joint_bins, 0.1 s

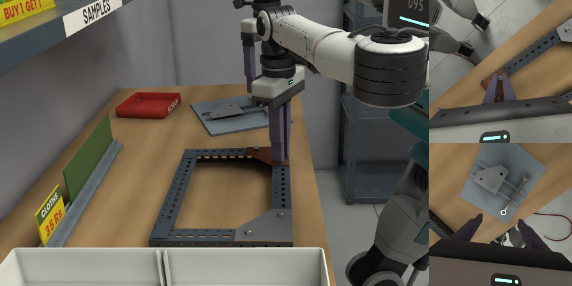R joints 113 73 -103 127 -79 93 116, 347 -304 109, 0 0 -100, -89 -46 0, 102. L joints 88 11 -87 95 -92 93 37, 410 -13 53, 0 0 -100, 72 69 0, 12. Torso joints 333. Base. Camera 677 832 478, -14 -90 -41, -98 19 -7

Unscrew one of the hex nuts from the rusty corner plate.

128 128 128 128 128 128 128 203 130 128 126 129 129 126 169 0 127 128 128 128
